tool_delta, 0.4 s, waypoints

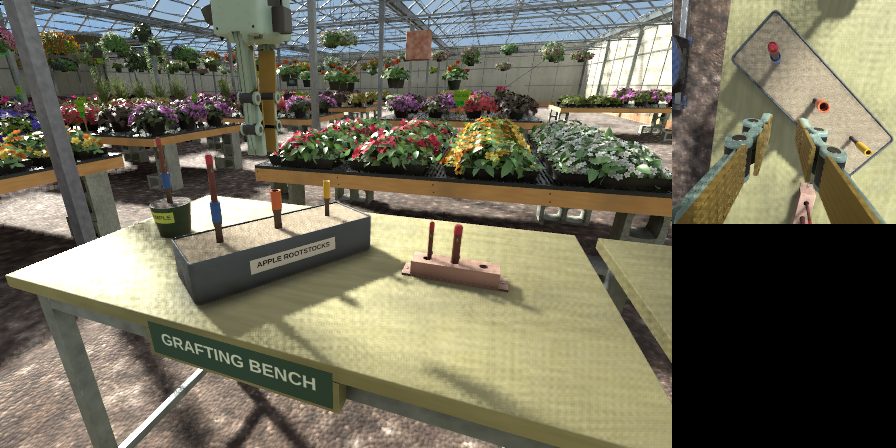R -134 86 659, -1 100 0, 31 1 95, 34. Camera 1173, -1 36 93, 100 2 0

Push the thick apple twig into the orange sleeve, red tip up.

R366541543499499530500
